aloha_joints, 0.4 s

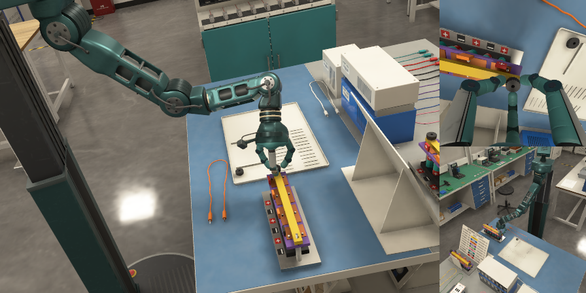R joints 21 38 60 -40 -100 -90, 517 -244 121, 1 1 -100, 46 89 1, 30, tips 0 -23 152, 20 12 153, -20 12 152. Torso joints 784. Base. Camera 202 -1139 880, 15 81 -57, 94 -29 -18
[0.373, 0.664, 1.048, -0.696, -1.747, -1.576, 0.20, 0.000, -0.023, 0.152, 0.020, 0.012, 0.153, -0.020, 0.012, 0.152, 0.784, 0.000, 0.000, 0.000]

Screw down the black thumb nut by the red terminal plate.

[0.407, 0.481, 1.379, -0.502, -1.376, -2.330, 0.20, 0.000, -0.022, 0.153, 0.019, 0.010, 0.152, -0.020, 0.011, 0.153, 0.784, 0.000, 0.000, 0.000]
